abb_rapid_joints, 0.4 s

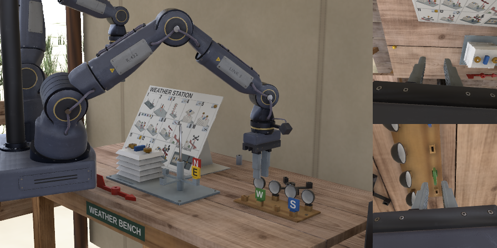R joints 6 53 -20 69 -4 54 60, 572 -366 102, 0 0 -100, -97 -26 0, 24. L joints -22 9 -29 101 -17 70 12, 403 299 315, 0 0 -100, 21 -98 0, 34. Torso joints 576. Base. Camera -310 -1598 533, 45 87 -19, 89 -46 0
T_ROB_R: MoveAbsJ [6.4,52.5,-19.6,68.9,-4.2,54.2,59.5], vmax, fine, tool0;
T_ROB_R: g_MoveTo 23.7;
T_ROB_L: MoveAbsJ [-22.4,8.6,-28.7,101.4,-16.9,69.5,11.8], vmax, fine, tool0;
T_ROB_L: g_MoveTo 33.7;
Set_torso [575.7];
Set_base [0.0,0.0,0.0];

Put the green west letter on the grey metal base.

T_ROB_R: MoveAbsJ [7.0,53.8,-19.4,68.8,-4.2,52.8,59.2], vmax, fine, tool0;
Set_base [-0.1,0.1,0.0];
